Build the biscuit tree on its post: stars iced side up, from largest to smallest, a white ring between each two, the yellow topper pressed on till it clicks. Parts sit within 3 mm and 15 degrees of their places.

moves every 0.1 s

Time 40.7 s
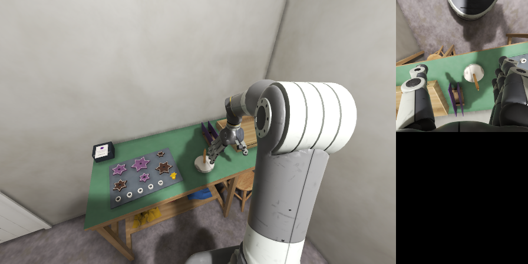C539 R541647386500600500401500486152t500408676i530590678m500590678r470590678e538533298

hold
B504500500
B516500500
B530500500
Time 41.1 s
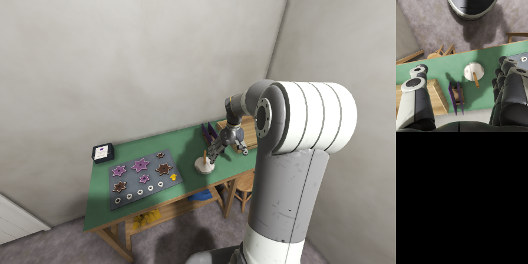C539 R541646386500600501401500486152t500408676i530590678m500590678r470590678e538533297

B543500500
B551500501
B555500501
B556500500
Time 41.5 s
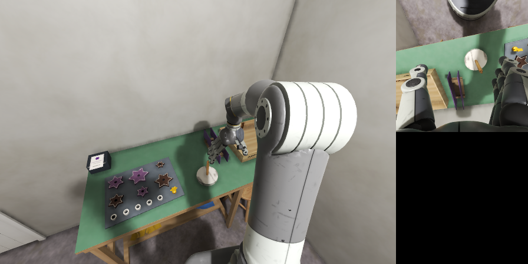C539 R541647386500600500401500486152t500408676i530590678m500590678r470590678e539533295

B551500500
B543500500
B531500500
B516500500
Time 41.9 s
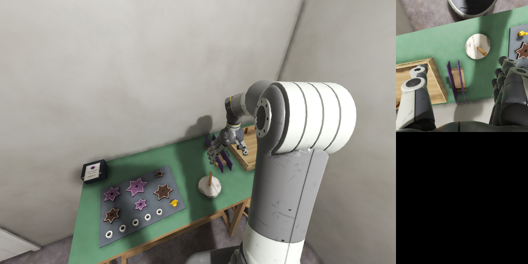C539 R541647385500600500401500486152t500408676i530590678m500590678r470590678e539533296

hold
hold
hold
hold
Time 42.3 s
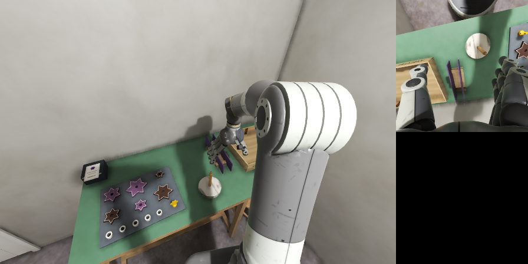C539 R541647386500600500401500486152t500408676i530590678m500590678r470590678e538533298

hold
Ri500507497r500507497
Ri500517491r500517491
Ri500523487r500523487
